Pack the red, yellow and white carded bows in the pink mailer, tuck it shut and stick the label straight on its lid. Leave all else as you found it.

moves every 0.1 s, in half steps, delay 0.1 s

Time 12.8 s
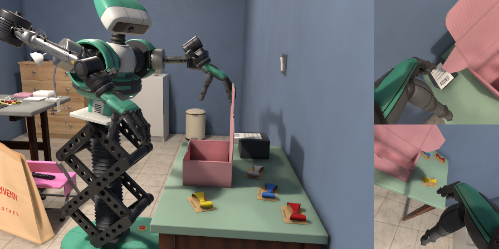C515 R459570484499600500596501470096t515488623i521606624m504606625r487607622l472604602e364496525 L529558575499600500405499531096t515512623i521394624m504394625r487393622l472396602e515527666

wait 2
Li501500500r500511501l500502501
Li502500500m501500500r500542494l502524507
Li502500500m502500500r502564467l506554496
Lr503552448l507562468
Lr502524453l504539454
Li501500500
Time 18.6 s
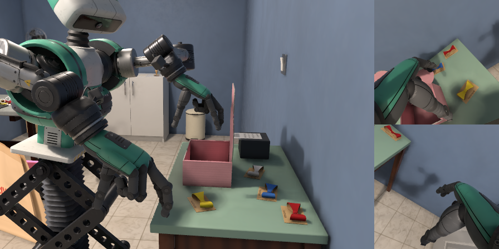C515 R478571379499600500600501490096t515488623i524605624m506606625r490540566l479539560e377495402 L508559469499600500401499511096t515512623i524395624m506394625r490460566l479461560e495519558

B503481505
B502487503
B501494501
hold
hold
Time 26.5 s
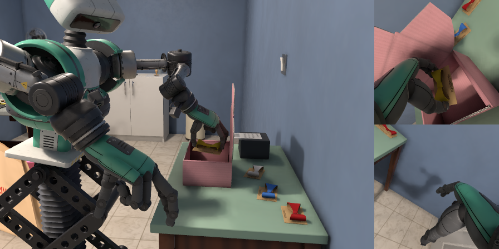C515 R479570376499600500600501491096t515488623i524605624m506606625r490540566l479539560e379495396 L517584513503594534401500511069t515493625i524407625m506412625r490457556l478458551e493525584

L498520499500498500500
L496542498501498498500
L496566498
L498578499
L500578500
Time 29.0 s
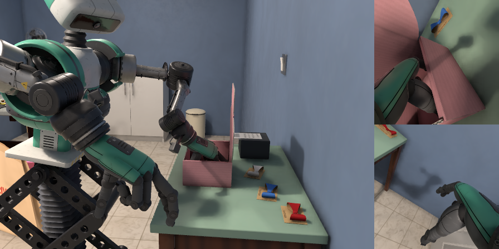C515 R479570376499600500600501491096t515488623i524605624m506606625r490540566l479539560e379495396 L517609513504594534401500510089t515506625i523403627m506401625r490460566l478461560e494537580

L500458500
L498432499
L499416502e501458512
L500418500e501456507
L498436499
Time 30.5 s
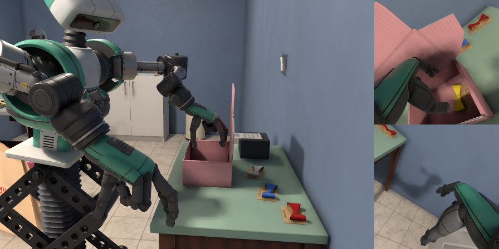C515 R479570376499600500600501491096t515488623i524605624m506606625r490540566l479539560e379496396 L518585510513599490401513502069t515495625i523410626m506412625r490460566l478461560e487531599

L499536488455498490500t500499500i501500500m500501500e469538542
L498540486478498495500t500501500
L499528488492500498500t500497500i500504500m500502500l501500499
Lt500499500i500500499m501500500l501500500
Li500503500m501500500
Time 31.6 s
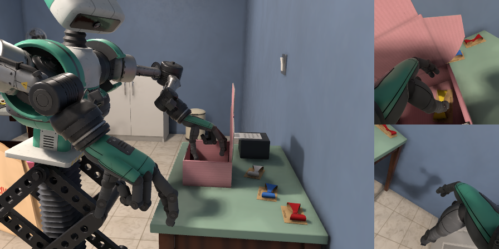C515 R479570376499600500600501491096t515488623i524605624m506606625r490540566l479539560e379495396 L517594506517595474401517499066t515493625i524413625m507412625r490460566l479461560e483540603

L497546487
L497534480
L498520474e515510472
L494508463e518506464
L494500454e521508455
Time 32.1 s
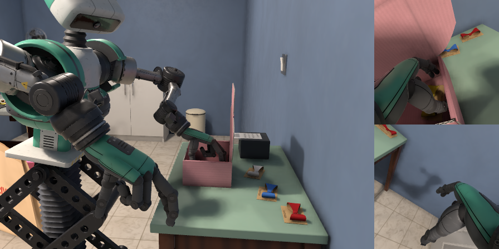C515 R479570376499600500600501491096t515488623i524605624m506606625r490540566l479539560e379495396 L517602502517595475401517499065t515493625i524413625m507412625r490460566l479461560e486544596

L493498444e521510446
L493500435e521512437
L493498435e518512435
L492498442e515510440
L494496459
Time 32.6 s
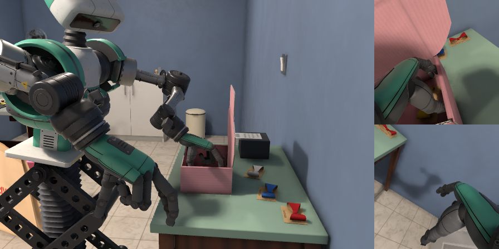C515 R479570376499600500600501491096t515488623i524605624m506606625r490540566l479539560e379495396 L515602486517595475401517499065t515493625i524413625m507412625r490460566l479461560e491547581

L498490478498500499500
L500478500
L502462514
L502450519
L502444514e502470517
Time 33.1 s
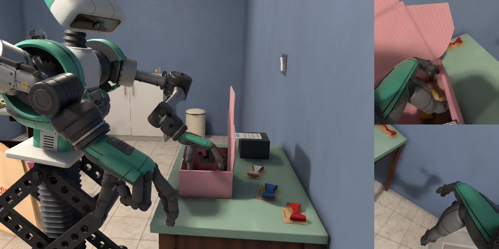C515 R479570376499600500600501491096t515488623i524605624m506606625r490540566l479539560e379495396 L515594484517595474402517498066t515493625i524413625m507412625r490460566l479461560e492545581

L502456510e503472511
L500478504
hold
L500498500
hold
hold
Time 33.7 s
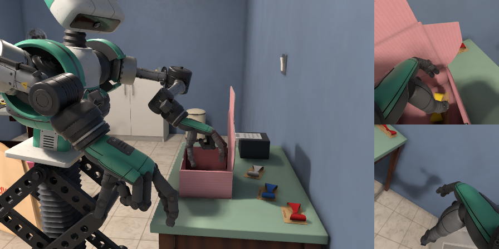C515 R479570376499600500600501491096t515488623i524605624m506606625r490540566l479539560e379495396 L515588486517595474402517498066t515493625i524413625m507412625r490460566l479461560e492541582

R527506505507488508500t500503501i500495501m500497500 L498496526511516501500t500504500i500497500m500497500
R556514509516474517500t500505501m500495500 L497494555520532501500t500510500i500491500m500491500
R579522512522466523500m500495500 L498492573526542502500t500513500i500490501m500488500
R591522516524460524500t500503501i500498500m500498500 L498492578530546502500i500491500e467454586
R591524520524458524500i500499500m500498500 L497490580530546502500i500495500e459454583
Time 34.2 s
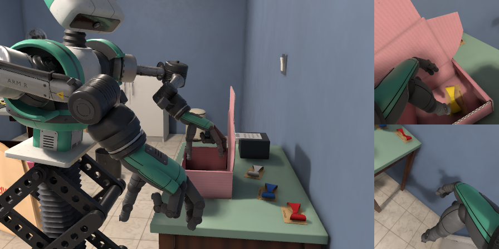C515 R496575379480597513597517520093t515492624i524600625m506601625r490540566l479539560e398511383 L514587502510599490406513533090t515506625i524401626m507401626r490460566l479461560e487534598

R586526522521460520500i500501500 L496490577528544503500e455462574
R580526524519464519500i500501500 L495490574526542502500e453468566
R580526528518464518500e654604528 L498492573526542502500
R584524534515462515500e653560548 L501492577528544503500
R587522541511460510500 L502494582528546503500
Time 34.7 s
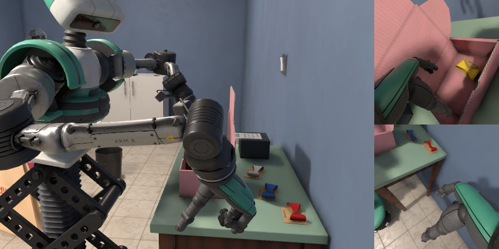C515 R515580385461590519583525551092t515493625i524600625m506600625r490540566l479539560e436541385 L513585520508599508424501565092t515507625i524400626m507400625r490460566l479461560e474526616

R588522548509460505500 L504492588528548503500
R589520562504460497500 L508494597530552502500
R590518574499460488500 L514494608530558502500
R587516588495462475500 L524494618529562504500
R582514599490464463500 L538494623528566503500
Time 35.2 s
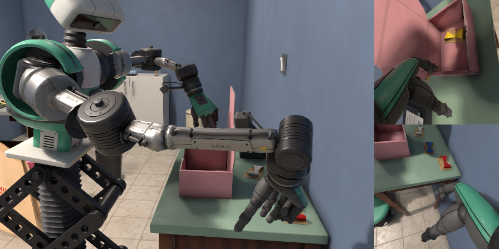C515 R540586405464593506558517580092t515493625i524600625m506600625r490540566l479539560e468539407 L518583551516594528469478592092t515507625i524400626m507400625r490460566l479461560e458524628

R576516605487466455500 L552496613522562505500
R574516608488468449500 L565498597514554503500
R571518611490468445500 L574502570505546503500e522494489
R567520614490466445500 L578506545499538502500
R564522612491466444500 L580506515493530501500
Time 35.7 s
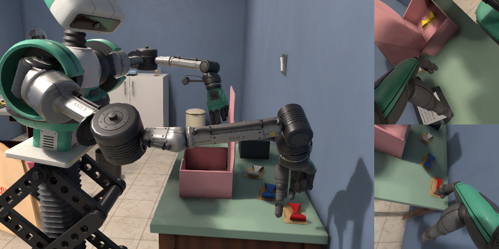C515 R559591431504600492538506593092t515493625i524600625m506600625r490540566l479539560e468549412 L534583570526593526507471595092t515507625i524400626m507400625r490460566l479461560e459524627

R561526608493466444500 L575510489489524499500
R550532591494472452500 L569514462484520496500
R539538572496476460500 L563518438480520494500
R527542548497484471500 L554522413478520491500e558516449
R516542526498490483500 L545528391477520488500e553522446
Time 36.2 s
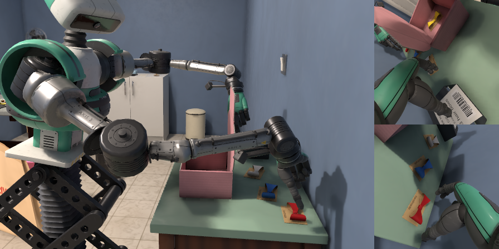C515 R573599453543590493515500599092t515493625i524600625m506600625r490540566l479539560e469558419 L553587558532595506526485595092t515507625i524400626m507400625r490460566l479461560e474527616

R506528510 L532534381478518486500e548530446
L521538380478518486500e537536450
R500500500501500498500 L513538396481516488500e531536453
R498498499 L507538416485512490500e523534460
L503540443490508493500
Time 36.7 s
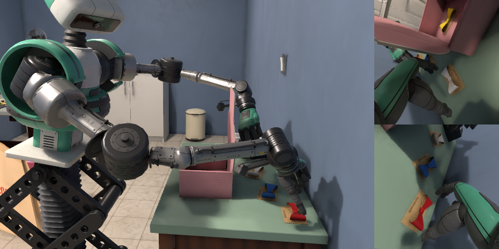C515 R574603454547588494513500599092t515493625i524600625m506600625r490540566l479539560e469559420 L559598528541590483540499592092t515507625i524400626m507400625r490460566l479461560e485536602

L501538462494506495500
L501526480
hold
L499500502499500497500
hold
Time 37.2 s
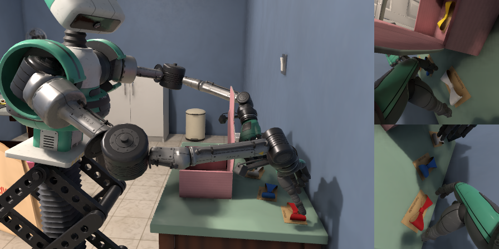C515 R574603454547588494513500599092t515493625i524600625m506600625r490540566l479539560e469559420 L560603524543588481542500591092t515507625i524400626m507400625r490460566l479461560e486540599

L498498499500500500500
hold
L500500500
L503514499
L506528497500498500500t500499500i500501500m500502500
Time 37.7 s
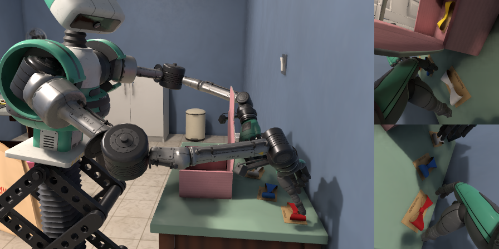C515 R574603454547588494513500599092t515493625i524600625m506600625r490540566l479539560e469559420 L560604524543588481542500591092t515507625i524400626m507400625r490460566l479461560e486540599

L506536497t500497500i500504500m500505500
L503534499t500497500
L500520500t500497500i500503500m500505500
Lt500497500i500503500m500505500
L497500501500500500500t500497500i500504500m500505500
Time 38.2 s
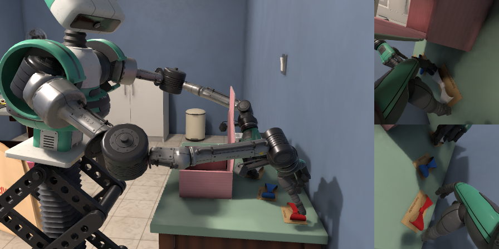C515 R574603454547588494513500599092t515493625i524600625m506600625r490540566l479539560e469559420 L561610523543588481541500591082t515502625i524404626m507407625r490460566l479461560e486544597

Lt500497500m500505500
Lt500497500i500504500m500505500
Lt500497500i500504500m500505500
L502500501t500502500i500504500m499500500
L502498501i500504500
L499480506501494503500i500504500m500499500
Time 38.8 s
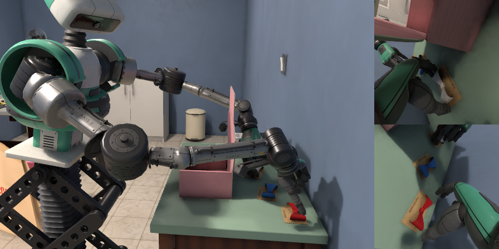C515 R574603454547588494513500599092t515493625i524600625m506600625r490540566l479539560e469559420 L561610524543588481541500591076t515501625i523410626m506411626r490460566l479461560e486544597

L495456518503488504500t500501500i500504500e493468526
L491438538504476509500t500501500i500504500e485448542
L488430559506464514500i500505500
L479432579510450519500t500497501i500501500m500502500
L475438593513438523500t500491501i500501500m500504499r500500498l500500498
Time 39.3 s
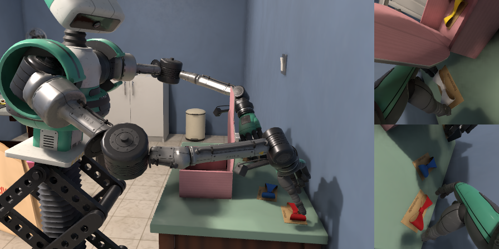C515 R574603454547588494513500599092t515493625i524600625m506600625r490540566l479539560e469559420 L557594539535594499510497599075t515503625i524414625m506412626r490460566l479461560e481532608

L468444596513430523500t500486501i500503500m500506499r500500497l500500497
L460452594514430521500t500488501
L450460587514430516500i499507500m500505500r500500497l501500497e443458549
L441466580516428513500r500500497
L432474562516430508500l501499498
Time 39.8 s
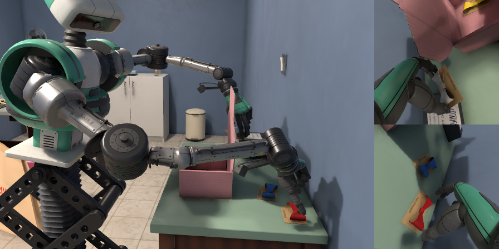C515 R573603454547588494513500599092t515493625i524600625m506600625r490540566l479539560e469560420 L545584561514596524455484588072t515500625i523413625m506414625r491460561l479461556e465520623

L424480542516436504500t501490501r499500497l500500498
L421486518517442498500
L422490498517448493500r500499497l500500498
R500500500 L429496472514454489500
L434498450513458489500
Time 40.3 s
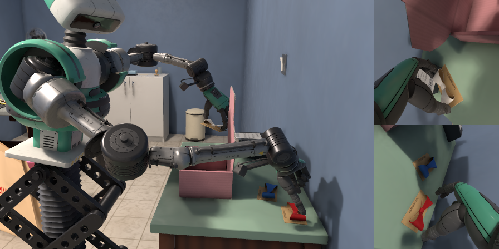C515 R573602454547588494513500599092t515493625i524600625m506600625r490540566l479539560e469559420 L525580565501592540418478552072t515500625i523413625m506414625r491459558l479460553e457520628

L442500425512462486500r499499499l500499499e571468449
L451500403509464482500e599460418
L466502383507468483500e614464384
L477504371504472484500r500499499l500499499e614480359
L490502367501476485500e596490349
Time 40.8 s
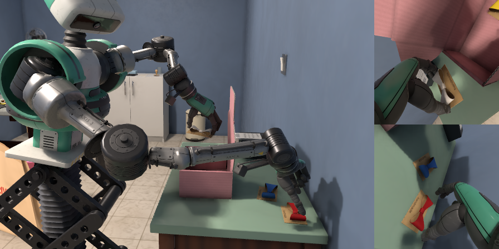C515 R574603454547588494513500599092t515493625i524600625m506600625r490540566l479539560e469559420 L514580539500588548403488523072t515500625i523413625m506414625r490458557l478459552e482512604

L497506370498480486500e573500351
L503506386497484487500e548506367
L505508403498488490500
L507512425497490492500
L505516442498494495500
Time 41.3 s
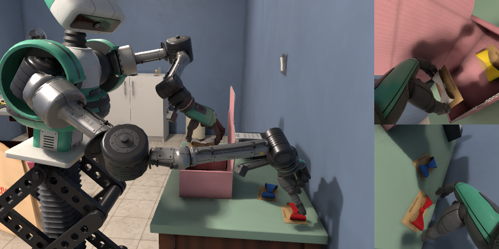C515 R574603454547588494513500599092t515493625i524600625m506600625r490540566l479539560e469559420 L515583511502588547400498508072t515500625i523413625m506414625r490458556l478459551e495514572

L503510468
L501504489498500499500
hold
hold
L500500500
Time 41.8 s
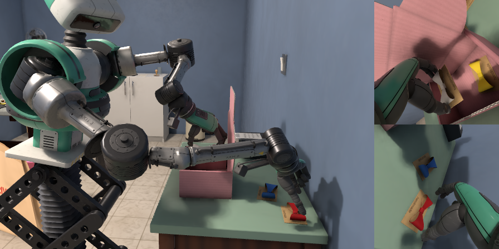C515 R574603454547588494513500599092t515493625i524600625m506600625r490540566l479539560e469559420 L516584507503588547400500507072t515500625i523413625m506414625r490458556l478459551e495515568

hold
R500502500
R501504498
R500508496
R500510496500502500500
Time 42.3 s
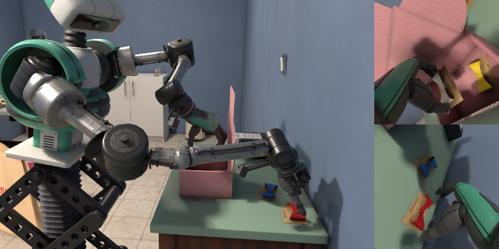C515 R574604454547588494513500599092t515493625i524600625m506600625r490540566l479539560e469560420 L516584507503588547400500507072t515500625i523413625m506414625r490458556l478459551e495515568

R499512497
R501510498 L500498500500498500500
R501510498
R500510500
R498510499
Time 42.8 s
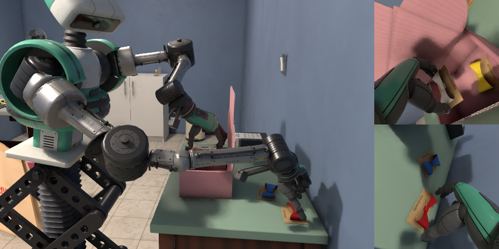C515 R574607453547588494513500599092t515493625i524600625m506600625r490540566l479539560e469561421 L516584507503588547400499506072t515500625i523413625m506414625r490458556l478459551e495516567

R500510500
R500510500
R499512502
R499510502
R500510500
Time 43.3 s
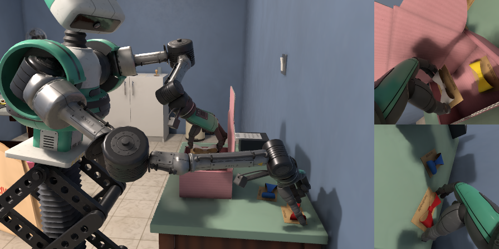C515 R574609453547588494513500599092t515493625i523600625m506600625r490540566l479539560e469561422 L516584507503588547400500506072t515500625i523413625m506414625r490458556l478459551e495516567

R500498500
R500498500
hold
hold
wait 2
L497520501
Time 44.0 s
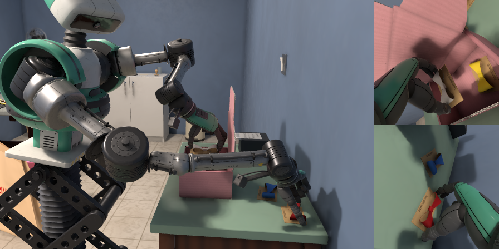C515 R574609453547588494513500599092t515493625i523601625m506600625r490540566l479539560e469561422 L516584507503588547400500506072t515500625i523413625m506414625r490458556l478459551e495516567

L496544503
L497568501
Rt500502500i500497500m500497500 L500580500
Rt500504500i500495500m500495500 L500578500e502536483
R498498499i500495500m500495500 L500566500
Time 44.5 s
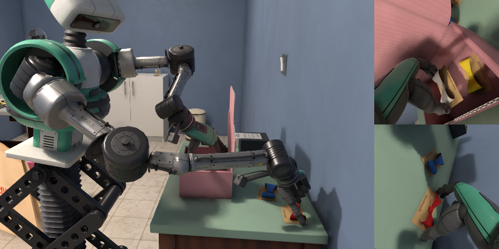C515 R574609453547588494513500599087t515495625i523599625m506598625r490540566l479539560e469561422 L515601507502588547400499506072t515500625i523413625m506414625r490458556l478459551e496524564

Rt500503499i500494500m500495500 L500550500
Rt500503500i500495500m500495500 L498536499t500492501i500505500m500503500r500499500
Rt500504500i500494500m500495500 L500520500t500498500i500502500m500499500
Rt500505500i500494500m500495500 L499514502t502501500i501499500m500497500r500501500
Ri500494500m500495500 Lt502502500i501498500m500497500r500501500
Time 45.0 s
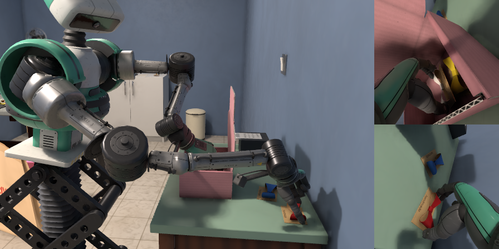C515 R573609453547588494513500599074t515501625i523590625m506590625r490540566l479539560e469561422 L515608507503588547400500506072t513501625i523413625m506414625r490457556l478459551e496528563

Rt500499500i500499500m500495500 Lt502502500i501497500m500497500
Rt500504501i500498501m500499500 Lt503503500i501496500m500497500
R498496499t500510501i500496501m500498500r500500498l500500498 Lt503507499i501491500m500493500r500500501l500501501
R491478495501504503500t500515501i500494501m500497500r500500497l501500497 Lt503511498i501488500m500488500r500502503l501502503
R481458493504508505500i500494500m500495500 L499502502500500500500t504510498i502487500r500501506l500502505
R458444485508514506500t500512500m500495499r500500497l501501497 L500478500t501504499i501492500
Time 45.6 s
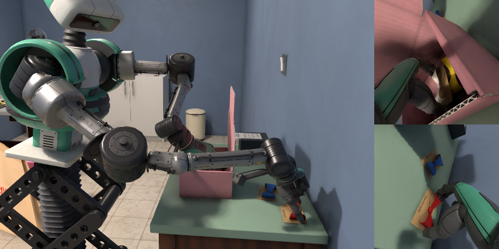C515 R572606453546589493515500599072t515502625i524589626m506589626r490540564l479539557e467561418 L515610507503588547400500507092t515510623i523403625m506403625r490459558l479460553e496529563

R433444481512520511500r500500497 L498452499t500498501i500498500r500500503l500500502
R406448474517530515500t501511500l500500498 L497422501t499495501i500501500r500500502l501500502e500456513
R385456470519538519500r500500497l500500498 L497404501t499495501r500500502e498444517
R372466470523544521500 L497404505e495448522
R369470475523546521500r500501497l500501498 L496410516499500502500r500500502l500500502e491450527
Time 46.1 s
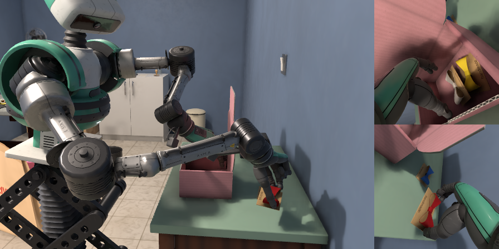C515 R546593446532595496545489589071t515502625i524589626m506589625r490540559l479540554e445562397 L515590507504588546400501507093t515508624i524400625m506400625r490459564l479461557e496518567

R369472488521546524500 L493420539496498503500r500500502e484438548
R376472505518546525500 L487424563496498503500l500500502e477434576
R395478524513544523500r500501498l500501498e448462473 L484426591494498503500e465452606
R417482543508540520500e464458479 L487426608491496504500e450470632
R441486562504538518500 L496430617488496505500e433486643
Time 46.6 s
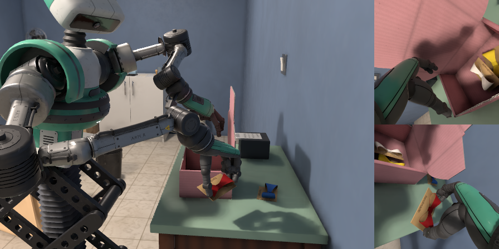C515 R518588447514599500576489565071t515502625i524589626m506589625r490541557l478542552e423550384 L512572522501591542400499506092t515507624i524400625m506400625r490459566l479461560e488505590

R459480580499536515500r500502499 L505428617487496504500e417496639
R476490607494536512500 L518440613487498503500e411516625
R496486626488538510500 L537444603488498501500e414526604
R509486640483538507500 L555458589487500500500
R515486645478538502500 L567470575487502500500
